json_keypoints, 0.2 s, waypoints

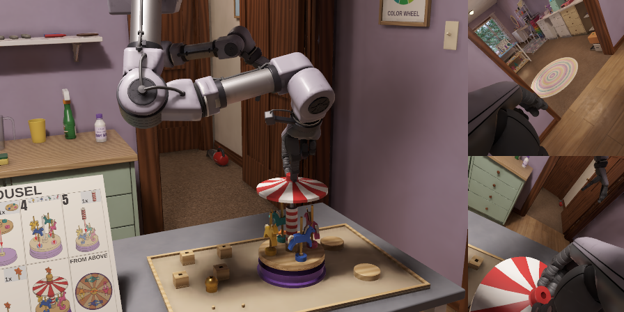R 317 -284 246, -1 0 -100, -3 100 0, 18, tips 15 29 124, 22 63 125, 5 61 125, -12 43 56, -28 40 50. L 359 351 311, 7 0 -100, -100 -2 -7, 96, tips 15 12 123, 26 -105 124, 5 -106 125, -16 -106 122, -40 -102 103. Base. Camera 139 -1402 612, 4 96 -28, 100 -5 -2
{"right": {"points": [318.1, -284.2, 365.9, 318.1, -302.5, 245.8, 316.8, -265.0, 245.9], "thumb": [15.1, 29.3, 123.9], "index": [21.9, 63.0, 125.2], "middle": [5.0, 60.9, 125.2], "ring": [-11.8, 42.8, 55.8], "little": [-27.8, 40.5, 50.4]}, "left": {"points": [350.1, 351.5, 430.3, 301.2, 350.0, 306.3, 416.8, 352.0, 314.9], "thumb": [15.0, 12.0, 123.1], "index": [25.9, -105.4, 124.4], "middle": [5.0, -106.2, 125.3], "ring": [-16.1, -106.3, 121.7], "little": [-39.7, -102.0, 103.2]}, "base": [0.0, 0.0, 0.000]}

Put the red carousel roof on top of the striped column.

{"right": {"points": [318.0, -284.2, 348.5, 317.7, -295.1, 228.5, 317.0, -272.4, 228.6], "thumb": [17.0, 47.7, 117.8], "index": [20.9, 53.0, 122.2], "middle": [5.0, 51.4, 120.9], "ring": [-11.7, 42.9, 55.7], "little": [-27.5, 40.1, 50.7]}, "left": {"points": [350.1, 351.6, 430.3, 301.2, 350.1, 306.4, 416.9, 352.1, 315.0]}}
